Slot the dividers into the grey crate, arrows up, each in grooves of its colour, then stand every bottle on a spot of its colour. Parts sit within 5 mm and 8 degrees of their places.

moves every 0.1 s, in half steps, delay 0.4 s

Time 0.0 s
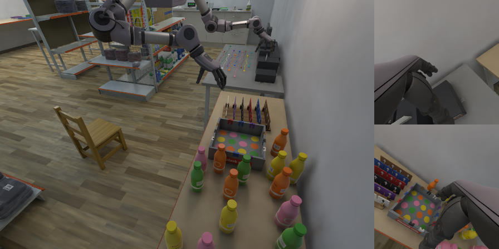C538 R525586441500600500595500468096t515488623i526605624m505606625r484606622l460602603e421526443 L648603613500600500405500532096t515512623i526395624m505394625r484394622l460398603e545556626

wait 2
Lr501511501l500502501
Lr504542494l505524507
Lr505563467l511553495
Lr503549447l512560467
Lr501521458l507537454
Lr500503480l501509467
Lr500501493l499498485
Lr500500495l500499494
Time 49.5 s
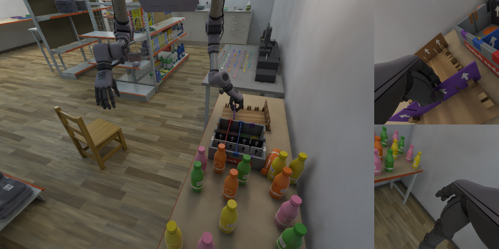C538 R413603435511599496505495400096t515488623i526605624m505606625r484606622l460602603e407552542 L573655490500600500403500524005t515463625i521442626m505443625r489460566l473463560e539548550

L500490500t505467482i499515492m500515490
L502472500r500500497l500500497
L502444500t505469484i499517493m500516491r500500497l500500498
L500420494l500500498
L500410474500502498500r500500497l500500498
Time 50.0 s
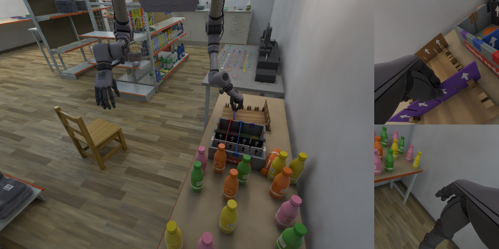C538 R413603435511599496505495400096t515488623i526605624m505606625r484606622l460602603e407552542 L573655490500600500403500524000t515459625i521446626m505446626r489460565l473463558e539548550

L503414448
L503434416500504496500r500499497l500499498
L504454394500506496500
L505476381498506496500
L507488379498506494500i499517492r500499499l500499499
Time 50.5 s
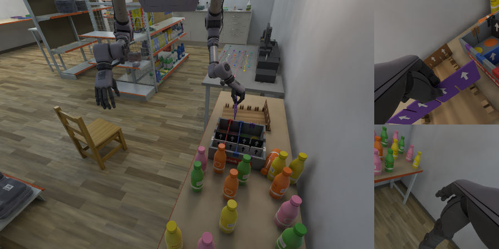C538 R413603435511599496505495400096t515488623i526605624m505606625r484606622l460602603e407552542 L573639488500600500403500524000t514458624i521446626m505446625r489460560l473463554e539542557

L507496377500508494500
L505500378500508496500
L507502379498506496500r500499499l500499499
L505502380498506494500
L505504381498506494500
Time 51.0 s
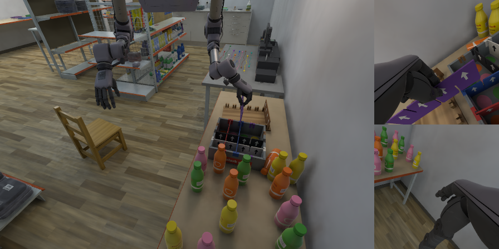C538 R413603435511599496505495400096t515488623i526605624m505606625r484606622l460602603e407552542 L575628460504600499404504529000t514458624i521446626m505446625r488459557l473461552e537553544

L505506387498506496500
L505510410
L502512438500504498500
L500510470
hold
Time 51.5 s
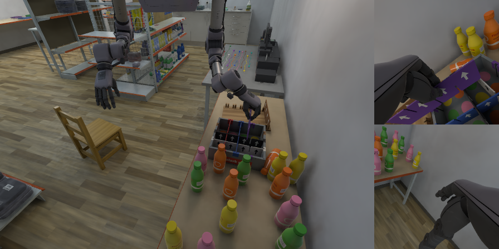C538 R413603435511599496505495400096t515488623i526605624m505606625r484606622l460602603e407552542 L576629428508600497407509535000t514458624i521446625m505446625r488457556l472460551e537567517

hold
hold
L500512502500496504500
L500522502500494508500
L500520500500496508500
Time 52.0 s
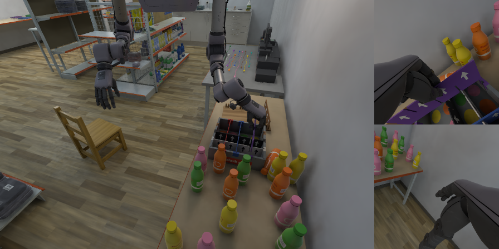C538 R413603435511599496505495400096t515488623i526605624m505606625r484606622l460602603e407552542 L577631413509600497408510537000t514458624i521446625m505446625r488457556l472460551e538570503

L500514500
L500514500
L500516500
L500518500
L500520500
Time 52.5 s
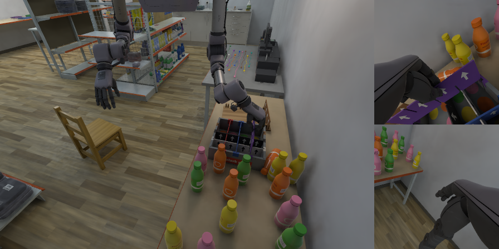C538 R413603435511599496505495400096t515488623i526605624m505606625r484606622l460602603e407552542 L577635414505600497406506535000t514458624i521446625m505446625r488457556l472460551e538570502

L500514500
hold
L500502504
hold
L500506504
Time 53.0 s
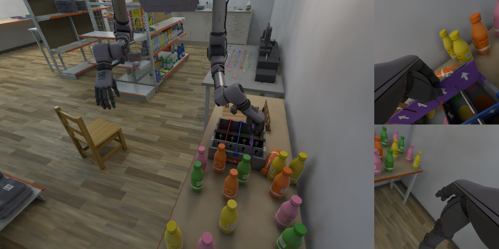C538 R413603435511599496505495400096t515488623i526605624m505606625r484606622l460602603e407552542 L577639413505600497406506535000t514458624i521446625m505446625r488457556l472460551e539570501

L500522506496500500500
L500540508492500502500
L503554510494500502500
L503560512
L499568514
L499568514
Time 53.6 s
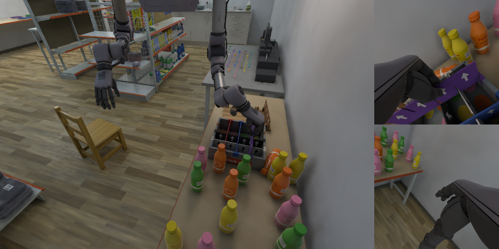C538 R413603435511599496505495400096t515488623i526605624m505606625r484606622l460602603e407552542 L577641413505600496406506535000t515458624i521446625m505446625r488457556l472460551e539570501

L497568516t505465483i499513494m500512494
L494502502500500500500
hold
hold
Lt506465483i499514493
